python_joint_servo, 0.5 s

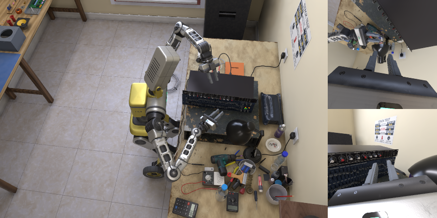R joints 55 66 -66 136 -15 -20 -110, 448 -85 1041, 70 71 6, 66 -68 32, 26. L joints 143 40 -102 101 131 -65 6, 402 45 1205, 33 -54 -77, 85 53 0, 29. Torso joints 335. Base. Camera 248 -996 2587, -8 51 -85, 100 6 -6
right.servo_j([0.956, 1.156, -1.149, 2.365, -0.265, -0.356, -1.926])
right.gripper.move(0.026)
left.servo_j([2.502, 0.691, -1.772, 1.771, 2.287, -1.140, 0.105])
left.gripper.move(0.029)
torso.move(0.335)
base.move(0.000, 0.000, 0.000)

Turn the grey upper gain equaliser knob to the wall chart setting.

right.servo_j([0.742, 1.053, -1.071, 2.258, -0.497, -0.358, -1.863])
